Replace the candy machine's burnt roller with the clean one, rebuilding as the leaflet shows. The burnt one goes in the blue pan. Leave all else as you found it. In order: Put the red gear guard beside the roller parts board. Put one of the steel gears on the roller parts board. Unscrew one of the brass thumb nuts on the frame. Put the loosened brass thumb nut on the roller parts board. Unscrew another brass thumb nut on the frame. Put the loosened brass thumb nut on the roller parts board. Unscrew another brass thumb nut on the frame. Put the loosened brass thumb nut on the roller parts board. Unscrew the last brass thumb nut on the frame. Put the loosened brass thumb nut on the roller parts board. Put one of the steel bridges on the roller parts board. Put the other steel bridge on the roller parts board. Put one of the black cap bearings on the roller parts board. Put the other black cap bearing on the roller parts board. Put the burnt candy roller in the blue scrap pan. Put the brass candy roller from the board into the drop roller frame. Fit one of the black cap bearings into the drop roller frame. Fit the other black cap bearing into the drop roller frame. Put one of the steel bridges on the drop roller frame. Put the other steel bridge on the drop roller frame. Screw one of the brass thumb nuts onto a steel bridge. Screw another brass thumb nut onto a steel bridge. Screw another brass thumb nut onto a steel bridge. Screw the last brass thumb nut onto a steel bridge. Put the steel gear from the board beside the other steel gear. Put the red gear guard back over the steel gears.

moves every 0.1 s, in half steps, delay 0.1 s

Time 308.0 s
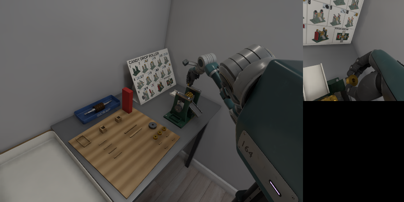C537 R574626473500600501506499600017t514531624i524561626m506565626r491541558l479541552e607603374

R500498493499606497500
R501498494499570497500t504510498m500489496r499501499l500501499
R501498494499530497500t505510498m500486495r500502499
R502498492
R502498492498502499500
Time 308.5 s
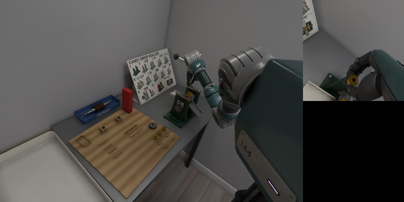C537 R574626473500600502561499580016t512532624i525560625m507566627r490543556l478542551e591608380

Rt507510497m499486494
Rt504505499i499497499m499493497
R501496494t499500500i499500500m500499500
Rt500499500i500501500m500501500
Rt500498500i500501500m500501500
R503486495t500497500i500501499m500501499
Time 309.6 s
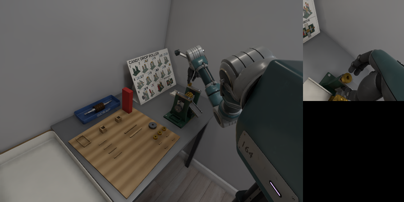C537 R573619469500600501556499583035t513523624i524572624m507574626r490542559l478541554e592607381

R445496416500444500500m500499500l500500503e538512444
R436500399500432500500r500500502l500500502e546510434
R430500391500426500500r500500502e547506433
R427500387500424500500r500500502e543500435
R426502389499424502500r500500502l500500501
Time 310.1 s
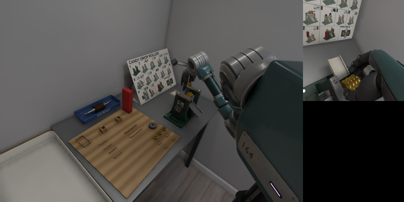C537 R558618447501600502506498600036t515522625i524573626m507573626r490541564l478540558e601610366

R428506390499422502500
R433526397497422501500
R440554409497422501500r500499501l501499501
R448582423499422502500e547474460
R455600431499422502500e560454485
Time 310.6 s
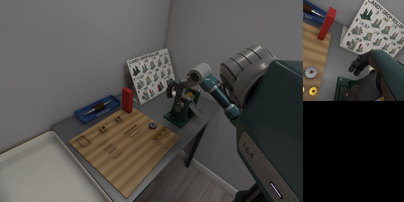C537 R541626423501600501443500582036t515522625i524573626m507573626r490540566l479539559e611607352

R460608434500424500500e551454507
R462606438500428500500
R466604447499438502500
R474600461499454502500
R484588476499470502500
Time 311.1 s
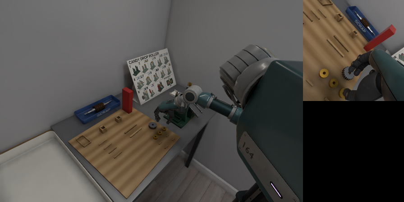C537 R532651408501600501406501535036t515522625i524573626m507573626r490540566l479539560e621599353

R493570489
R499546495
R499522497
R499506497
hold
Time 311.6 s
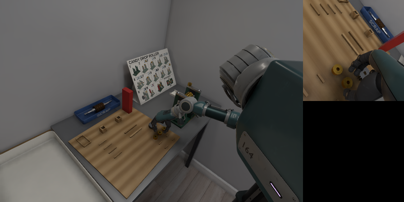C537 R531664406500600500404500526036t515522625i524573626m507573626r490540566l479539560e619600355

hold
hold
hold
R501500503
R502500504
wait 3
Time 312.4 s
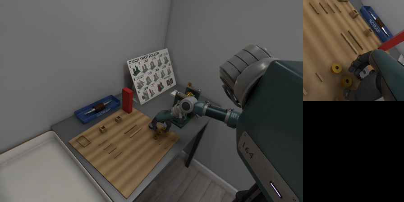C537 R531664407500600500404500527036t515522625i524573626m507573626r490540566l479539560e619600355

R498512496t500506500i499494500m500494500
R496524495
R496528495t500506500i500494500m500494500
R498520496t500505500i500494500m500494500
R499512497t500505500i500494500m500494500
Rt500502500i500494500m500497500
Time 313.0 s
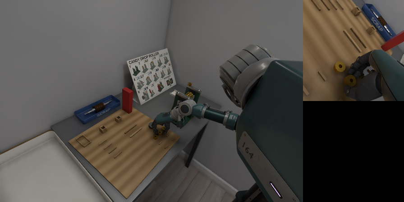C537 R531669407500600500404500527022t515528625i524565626m507565626r490540566l479539560e618601355

Rt500504499i500498499m500497499
Rt501510497i499496498m499495498r500501498l500500498
Rt501516495i499494498m499493497r500500497
R499498497i499493498r500500497l501500497
R498480499i499492498m500492497r500500497
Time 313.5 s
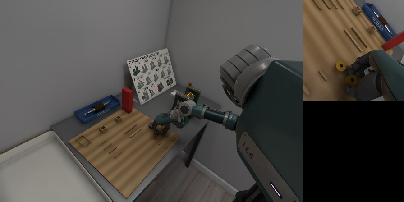C537 R531670407500600500404500527018t515531624i524563626m506563626r490540564l479539558e618601355

R498458499r500500497l501501497e508492502
R501430505502494501500r500500497e517478519
R510412515500486500500r500500497l500500498e525460540
R517398534501474498500r500500497l500500498e532438572
R524394547501464498500e530424587
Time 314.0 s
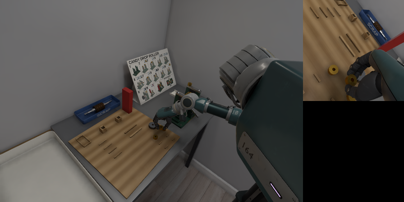C537 R532657408500600501403500522017t515530624i524562626m506563626r490540560l479540554e621597358

R525392552500458500500e513442575
R527390553500456500500r499501498l500501498e487484550
R527392553500454500500e463522539
R531398558498454499500e445534546
R538420574498454499500r500502499l500501499e445514565
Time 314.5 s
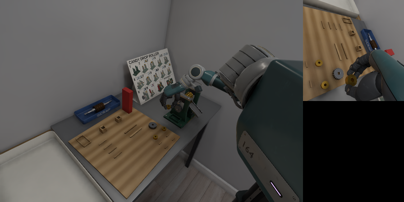C537 R538630421500600502401500488017t515530624i524562626m506563626r490541557l479541551e623588373

R546442588498454499500e456478581
R550470595498456499500
R550488592501462498500
R541506576501470498500
R529514557501476498500
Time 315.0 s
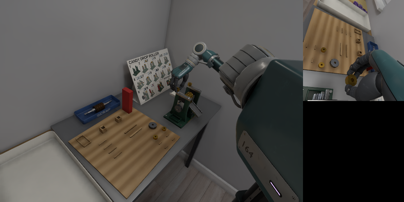C537 R551618444500600501414500449017t515530624i524562626m506563626r490542556l478542551e612582393

R517528531501486498500
R506534513501494498500
R502526501
hold
hold
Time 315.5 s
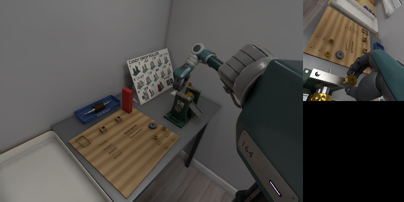C537 R554623451500600500419500442017t515530624i524562626m506563626r490542556l478542551e609581396

R498500496
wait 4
R498498496
hold
hold
hold
R499504497
R499508497
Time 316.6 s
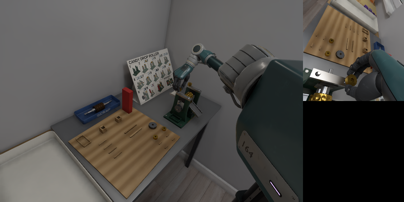C537 R554624451500600501419501442017t515530624i524562626m506563626r490542556l478542551e609582396

R499510497
R498508496500508500500
R498504496500546500500
R499500497500588500500
R500500496500612500500
